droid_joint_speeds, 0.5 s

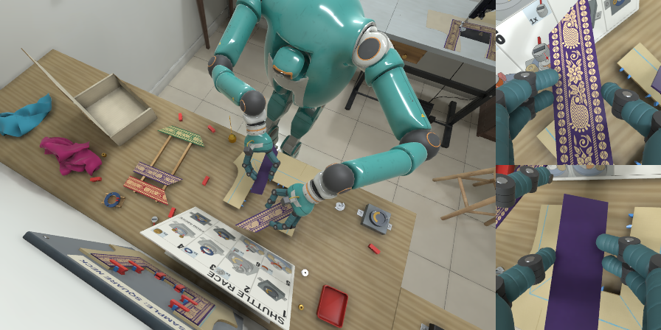R joints 80 6 -43 79 45 -76 139, 526 214 169, 37 53 -76, 46 -82 -35, 40, tips 0 -30 145, 12 24 146, -12 30 147. L joints 54 72 -30 94 80 -62 89, 603 324 172, 55 -30 -78, -50 -87 -2, 41, tips 0 30 145, 12 -26 146, -12 -30 147. Torso joints 471. Base. Camera 762 365 858, -30 -28 -91, -68 74 0

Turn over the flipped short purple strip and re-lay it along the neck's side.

[-0.38, 0.21, 0.35, 0.33, 0.17, 0.40, -0.10, 0.80, 0.000, 0.000, 0.000, 0.000, 0.000, 0.000, 0.000, 0.000, 0.000, -0.38, 0.09, 0.09, 0.35, 0.38, 0.05, -0.87, 0.79, 0.000, 0.000, 0.000, 0.000, 0.000, 0.000, 0.000, 0.000, 0.000, 0.000, 0.000, 0.000, 0.000]
